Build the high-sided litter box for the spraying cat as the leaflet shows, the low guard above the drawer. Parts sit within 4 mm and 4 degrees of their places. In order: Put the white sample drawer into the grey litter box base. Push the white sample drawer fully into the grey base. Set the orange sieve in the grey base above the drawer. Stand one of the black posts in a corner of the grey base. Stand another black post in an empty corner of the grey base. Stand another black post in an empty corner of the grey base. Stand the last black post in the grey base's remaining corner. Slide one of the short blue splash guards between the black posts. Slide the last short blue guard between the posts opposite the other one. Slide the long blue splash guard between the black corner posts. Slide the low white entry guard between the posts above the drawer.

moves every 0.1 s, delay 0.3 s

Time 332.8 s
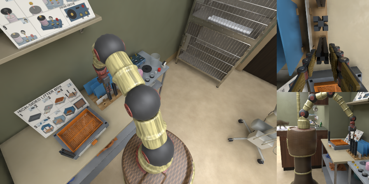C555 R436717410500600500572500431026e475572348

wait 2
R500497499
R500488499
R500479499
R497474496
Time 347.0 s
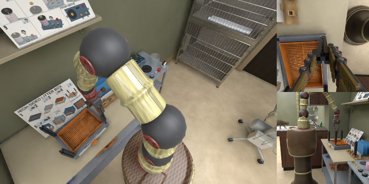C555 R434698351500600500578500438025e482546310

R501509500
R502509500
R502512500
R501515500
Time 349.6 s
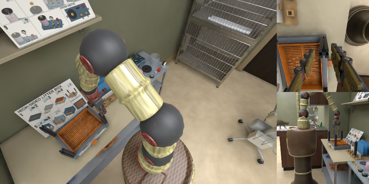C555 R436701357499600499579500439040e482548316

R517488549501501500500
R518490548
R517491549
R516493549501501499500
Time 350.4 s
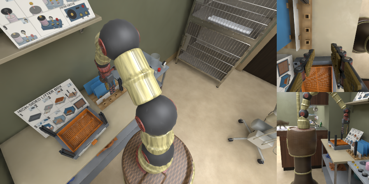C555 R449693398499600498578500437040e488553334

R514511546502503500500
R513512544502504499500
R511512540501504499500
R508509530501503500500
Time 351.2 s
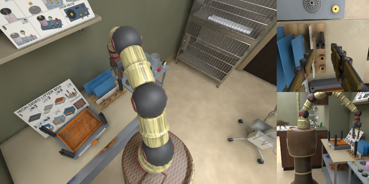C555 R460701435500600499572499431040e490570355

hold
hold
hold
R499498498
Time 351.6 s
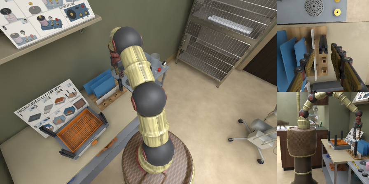C555 R460701436500600500572500431040e490570356

hold
hold
R500498498
R500498498
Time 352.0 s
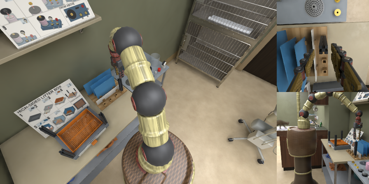C555 R460702436500600500572500431040e490570356

hold
R500503497
R499512496
R499522495
R499528497
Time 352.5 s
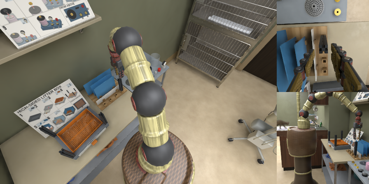C555 R460702436500600500572500431040e490571356

R500527498500500500460
R500522498
R500513498
R500505498
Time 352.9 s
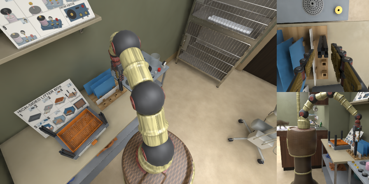C555 R460715435500600499572499431040e488577359

hold
hold
R501498498
hold
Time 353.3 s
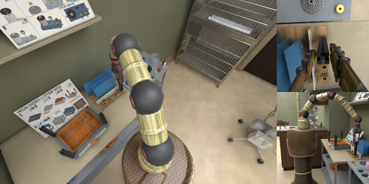C555 R459718435500600500572500431027e488579360

hold
hold
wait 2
R500493499
R500483499
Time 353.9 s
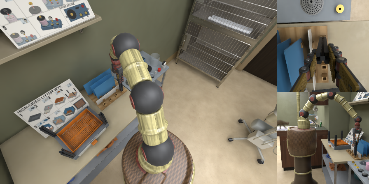C555 R460718435500600500572500431025e488579360

R498475497
R494473493
R484476486
R472480477
R463485470500499500500
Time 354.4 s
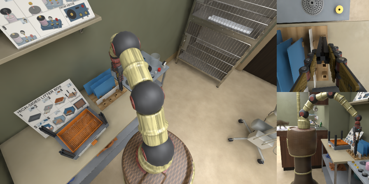C555 R458710434500600500572500431025e488574357

R459487466
R458486465500499500500
R458486465499499500500
R458487466
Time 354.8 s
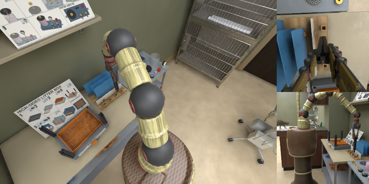C555 R444703423500600501573500431025e482568349

R457489466499499501500
R457489466
R456489466500499501500
R455492467500498500500
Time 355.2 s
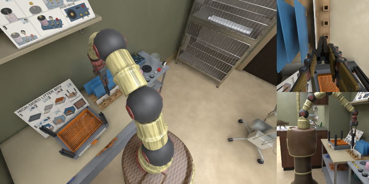C555 R428699411501600500573499432025e474565341

R454496469500498500500
R455500472499497501500
R457503475499496501500
R463503480500497501500
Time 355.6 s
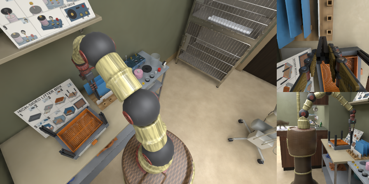C555 R409696397501600500575500434025e465564334

R474503485500498501500
R486500492500498501500
R496499497
hold
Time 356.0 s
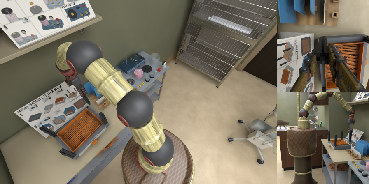C555 R392698387501600500578499437025e457569330

hold
hold
hold
hold
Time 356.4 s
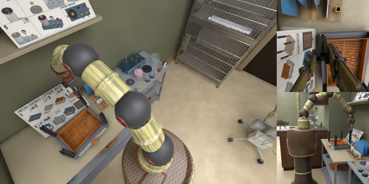C555 R389698386500600500579500438025e456569330

R502498501
hold
hold
hold
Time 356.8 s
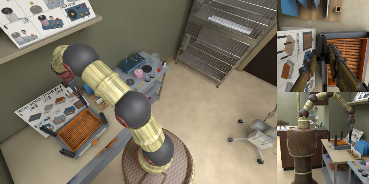C555 R389698386500600500579500438025e456569330

R502504502499500501500
R502510503
R503512503499500501500
R502510502
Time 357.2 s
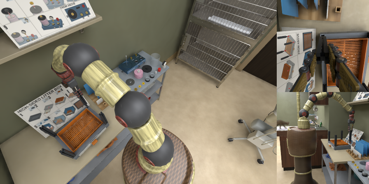C555 R389700387500600499579500438025e456570331

R502508500
R502509499
R502512499
R501515500
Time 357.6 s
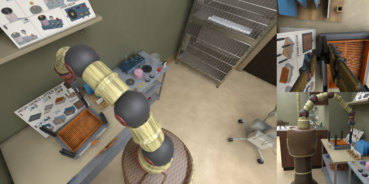C555 R389705387499600499579500438025e455573332

R501515500
R501513500
R502507500
hold
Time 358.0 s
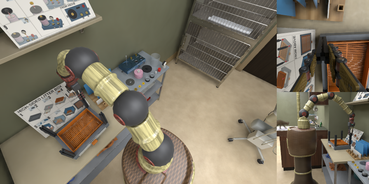C555 R389712387499600499579500438025e453576334

hold
R502499500500500500515
hold
R501499500
hold
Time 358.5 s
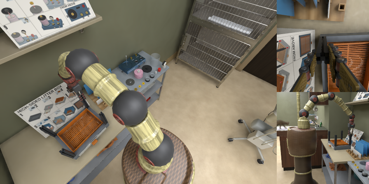C555 R389713387499600499579500438025e453578335

hold
hold
hold
R502497499
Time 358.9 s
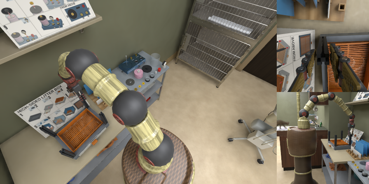C555 R389714387499600499579500438040e453578335

R502489500
R502478500
R503468503
R507466507500500500480
R516469520500501500500
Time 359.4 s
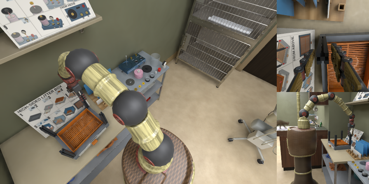C555 R389711387499600499579500438040e454575333

R525477532
R530489541500502500500
R533501543
R533511543501502499500
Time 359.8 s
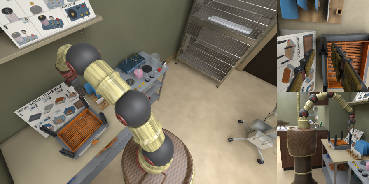C555 R394698393499600499578500438040e460569336

R532515542501503500500
R531519541501503500500
R530519540501503500500
R529519538501503499500
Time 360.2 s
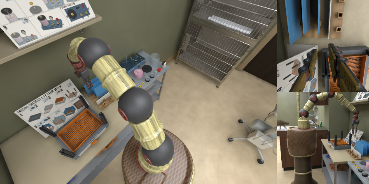C555 R408701413499600499576500435020e465574345

R527517536501503499500
R521513527
R514508517502501500500
R507502507502501500500
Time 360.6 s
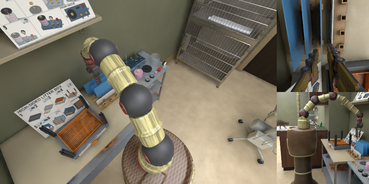C555 R420710430500600499573499432020e469584356

hold
hold
hold
hold
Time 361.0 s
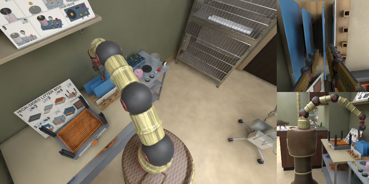C555 R424712435500600500572500431020e470586358

hold
R499498498
hold
hold
hold
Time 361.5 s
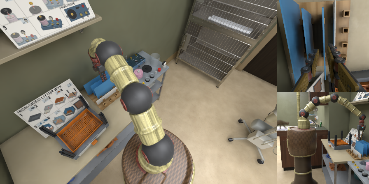C555 R424712435500600500572500431020e470586358

R500507497
R500517497
R500526497
R500527498500500500479
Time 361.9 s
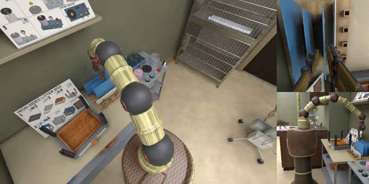C555 R424713435500600500572500431020e470587359

R500524498
R500518498
R501509498
hold
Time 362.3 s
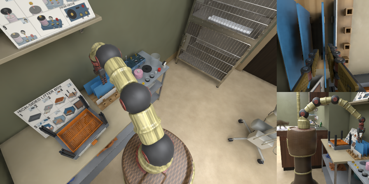C555 R424724434500600499572499431020e468594361

hold
hold
hold
hold
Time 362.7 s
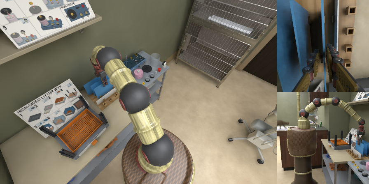C555 R424728434500600500572500431008e468596361

hold
hold
hold
R500497498
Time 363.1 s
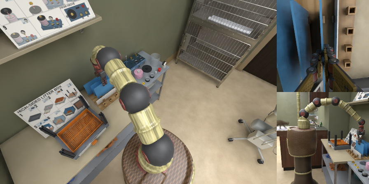C555 R424728434500600500572500431003e468596362

R500488498
R500477498
R500465495
R501459488500501500500
R501457476500502500500
R501461464500503500500
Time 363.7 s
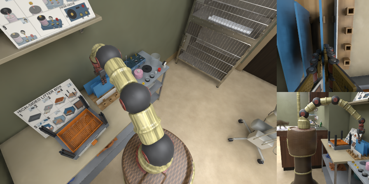C555 R424718433500600500572500431003e469590359

R500467456500504499500
R499471453499505499500
R497474451499506500500
R495477450499507500500
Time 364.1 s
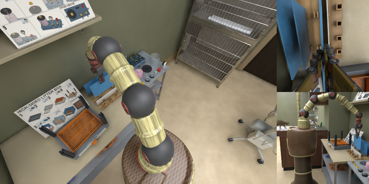C555 R424704420500600501569501428003e472573348

R492479450499509500500
R487481450498511500500
R482483451498513500500
R477484452499516500500
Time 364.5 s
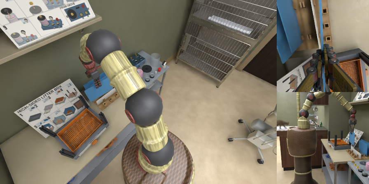C555 R421694397499600501559501419003e474560335

R474483454499518500500
R472481456499518500500
R473480457499518500500
R473478458499519500500
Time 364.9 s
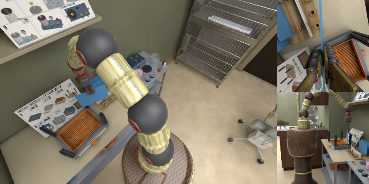C555 R412688380500600501541501409003e472553323

R474476459499519501500
R474476459499518501500
R474477458499518500500
R474477458499518500500
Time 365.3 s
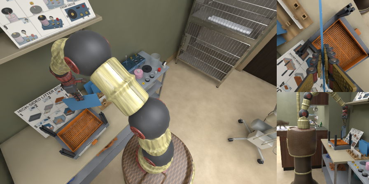C555 R400680362500600501515501401003e471549312

R473479458499518501500
R473481458499518501500
R473485457499519500500
R472489457499519501500
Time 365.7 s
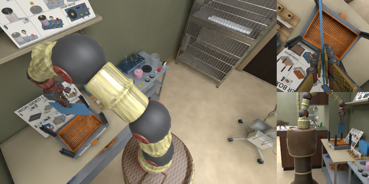C555 R387670342500600501485501401003e469546304

R471495456499518501500
R470498457499518501500
R472503459499518500500
R475505463499516501500
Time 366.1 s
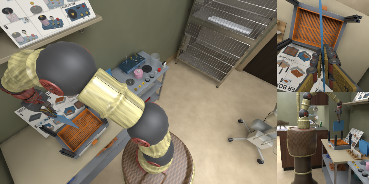C555 R374667324500600501458501409003e464547297

R481504472499512501500
R488502482499508501500
R495499491499504501500
hold
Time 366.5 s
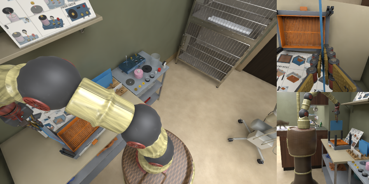C555 R365669311501600501441501419003e457551292

hold
hold
hold
hold
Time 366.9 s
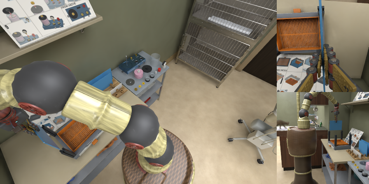C555 R363669308500600500438500421003e456551291

R502498501
hold
hold
hold
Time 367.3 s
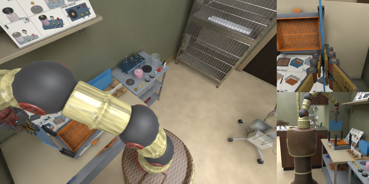C555 R363670309500600500438500421003e456552291

R502498501
hold
R502500500
R502503499
R502506499
R502507500
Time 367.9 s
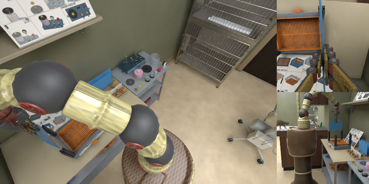C555 R363670309500600500438500421003e455552291

R502508500
R502509501
R502514500
R502522500
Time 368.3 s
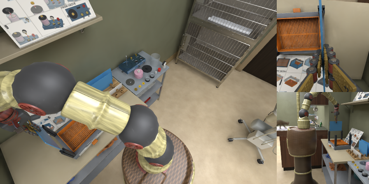C555 R363673309500600500438500421003e454553291

R502531500
R502538500
R502542501
R502543501
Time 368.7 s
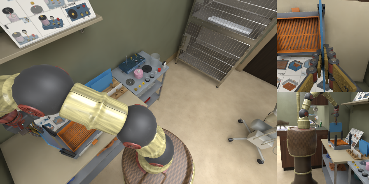C555 R363682309500600500438500421003e450557292

R502541500501500501500
R503539500
R502532500
R501523500
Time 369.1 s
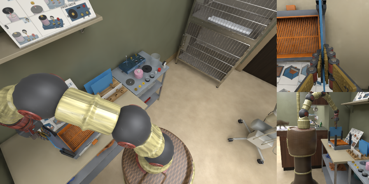C555 R363701309500600500438500421003e443566293

R502513500
hold
R502498500
hold
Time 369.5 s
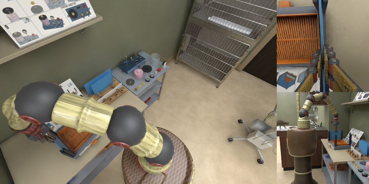C555 R364714309500600501438501421003e439572294

hold
R501499500500500500515
hold
R502500500
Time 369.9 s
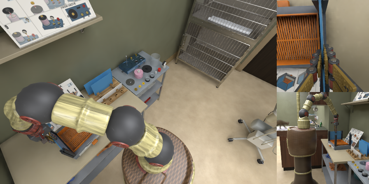C555 R363715309500600500438500421003e439573294

hold
hold
hold
hold
R502496500
